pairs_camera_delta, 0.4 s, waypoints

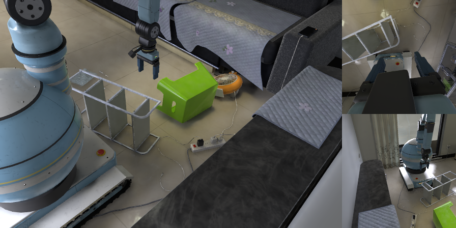R -109 -200 1368, -4 73 68, 78 45 -43, 83. Camera 1384, 4 -73 -68

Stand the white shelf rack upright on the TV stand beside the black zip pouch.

position x=-79 y=+1 z=+94 rotation rx=+0.4 ry=-2.8 rz=-2.5 grip=-3
